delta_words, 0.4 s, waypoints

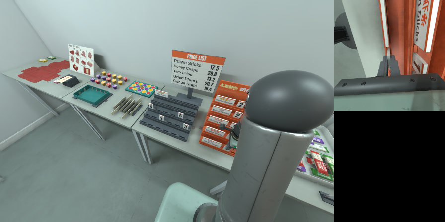R 361 622 291, 0 100 0, 42 0 91, 5. Base. Camera 684, 0 73 68, 100 0 0

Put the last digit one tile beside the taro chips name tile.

R right 0 tipaway 0 open 16 B500500500
